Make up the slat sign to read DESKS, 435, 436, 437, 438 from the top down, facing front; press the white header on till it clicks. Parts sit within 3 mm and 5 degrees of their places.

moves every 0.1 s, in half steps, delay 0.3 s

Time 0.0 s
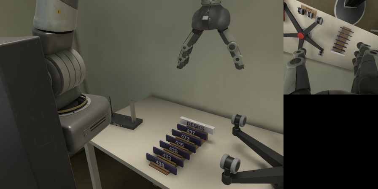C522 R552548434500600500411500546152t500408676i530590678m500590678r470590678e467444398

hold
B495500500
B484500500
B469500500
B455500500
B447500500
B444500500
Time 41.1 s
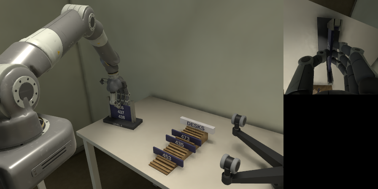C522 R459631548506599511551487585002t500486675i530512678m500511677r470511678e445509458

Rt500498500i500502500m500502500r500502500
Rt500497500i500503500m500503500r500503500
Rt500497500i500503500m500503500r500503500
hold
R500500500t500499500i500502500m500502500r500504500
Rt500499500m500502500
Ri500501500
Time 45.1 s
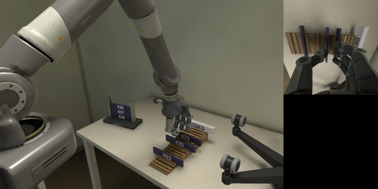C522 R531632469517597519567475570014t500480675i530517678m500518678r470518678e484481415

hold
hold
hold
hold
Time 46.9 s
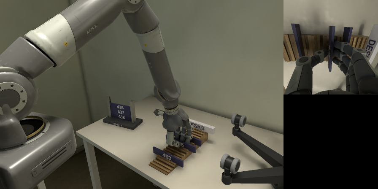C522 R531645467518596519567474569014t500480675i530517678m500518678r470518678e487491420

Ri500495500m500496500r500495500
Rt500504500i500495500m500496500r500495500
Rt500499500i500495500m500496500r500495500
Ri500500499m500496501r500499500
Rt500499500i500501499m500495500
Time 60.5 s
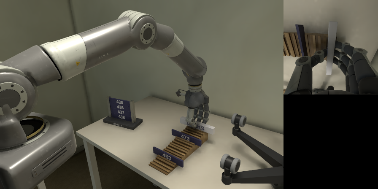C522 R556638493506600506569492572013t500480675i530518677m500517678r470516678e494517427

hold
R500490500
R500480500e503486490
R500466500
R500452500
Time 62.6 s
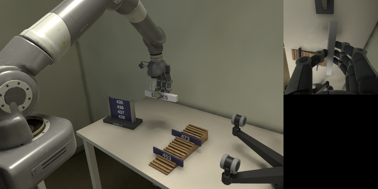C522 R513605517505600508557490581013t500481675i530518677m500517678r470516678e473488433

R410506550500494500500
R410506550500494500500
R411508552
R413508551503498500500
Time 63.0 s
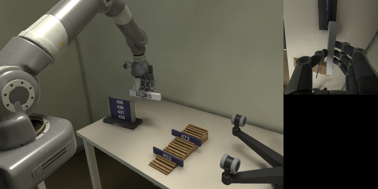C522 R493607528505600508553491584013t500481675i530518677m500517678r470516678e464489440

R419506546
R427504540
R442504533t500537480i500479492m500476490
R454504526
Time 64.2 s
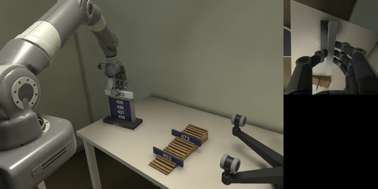C522 R458610547505599509551490586013t500480675i530518677m500517678r470516678e446498453

hold
R501508502
R502518503499502498500
R501520502
R501514502502500499500
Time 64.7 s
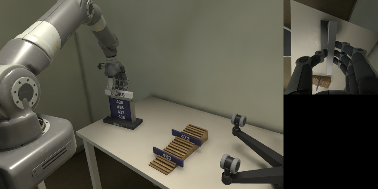C522 R459610548505599509551490586013t500480675i530518677m500517678r470516678e446498453

R500512500
R500514497
R500516500
R500522500
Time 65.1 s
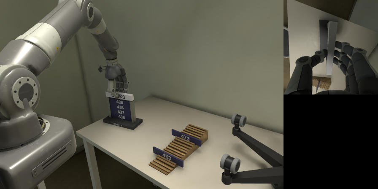C522 R459614548505599510551489585013t500480675i530518677m500517678r470516678e445500454

R500528500
R498532501t500538478i500480492m500477490
hold
R498532501
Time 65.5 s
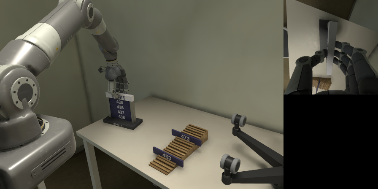C522 R459615548505599510551488585013t500480675i530518677m500517678r470516678e446501454

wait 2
R498520501
R498508501
R498502501
R498496501
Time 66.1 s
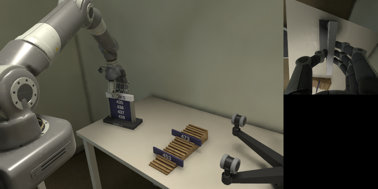C522 R459615548506599511551488585012t500481675i530518677m500517678r470516678e445501454

hold
R498496501
hold
hold
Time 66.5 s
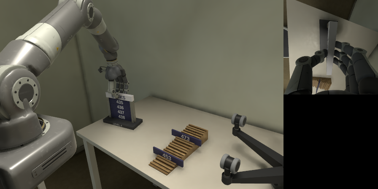C522 R459615548505599510551489585013t500481675i530518677m500517678r470516678e445500454

Rt500520491i500490496m500488496r500489496
Rt500501500i500499500m500499500r500499500
Rt500499500i500501500m500501500r500501500
Rt500498500i500503500m500503500r500503500
Rt500497499i500504499m500504499r500504499
Rt500494500i500507500m500509500r500508500
Rt500493500m500507499
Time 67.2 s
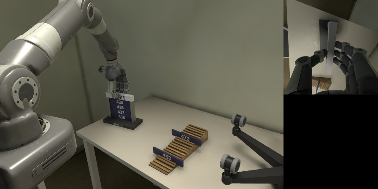C522 R459614548505599510551489585017t500478676i530519678m500519679r470518678e445500454

Rt500496501m500505500
hold
hold
R502494499t500491500i500509500m500508500r500509500
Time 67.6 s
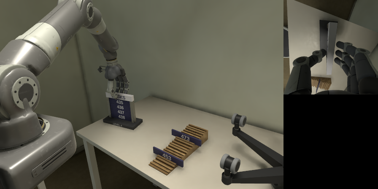C522 R459614548505599510551489585030t500472675i530525678m500526678r470525678e445500454

R502486499t500483500i500517500m500517500r500517500
R500472500t500482500i500518500m500518500r500518500e507486492
R500458500
R499444496
R493436488m500502500
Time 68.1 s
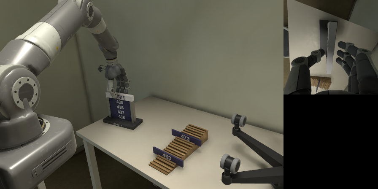C522 R459613548506599510551489585044t500465676i530533678m500533678r470533678e445499454

R482434474
R471442454
R467456445
R469472451
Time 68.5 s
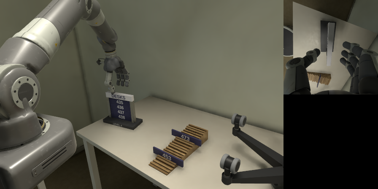C522 R458601547506599510551489585068t500453676i530545678m500545678r470545678e445492450

R477486464
R484494477
R492496486
hold
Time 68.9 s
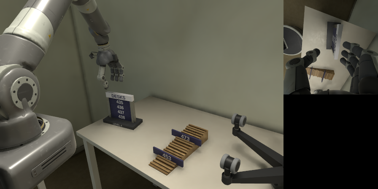C522 R451591535506599510551488585069t500453676i530545678m500545678r470545678e442476440

hold
hold
hold
hold
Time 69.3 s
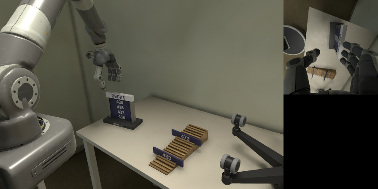C522 R450590533506599510551489585069t500453676i530545678m500545678r470545678e442475439

hold
hold
hold
hold
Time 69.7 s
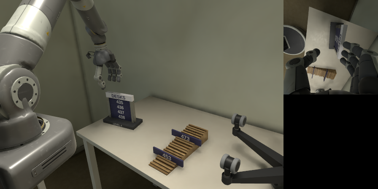C522 R450590533505599510551489585069t500453676i530545678m500545678r470545678e442475439

hold
hold
hold
hold
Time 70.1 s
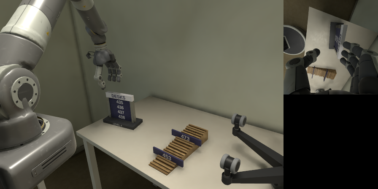C522 R450590533505599510551489585069t500453676i530545678m500545678r470545678e442475439

done
